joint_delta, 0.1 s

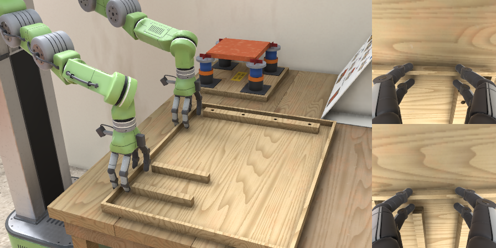R joints 21 48 17 23 146 108 35, 640 -413 830, 0 0 -100, 1 100 0, 85, tips 18 -51 147, 18 51 146, -18 51 146, -18 -51 147. L joints -22 55 12 18 148 102 80, 643 -33 829, 0 0 -100, 1 100 0, 85, tips 18 51 147, 18 -50 147, -18 -50 147, -18 50 147. Torso joints 691. Base. Camera 1224 -1290 1515, -38 81 -46, 91 40 -5

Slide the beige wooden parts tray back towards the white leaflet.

R500505495498503497500501t501500500i500500500m500499500r500500500 L500506493499501496502501t500500500i500499499m500500500r500500500 B506499500
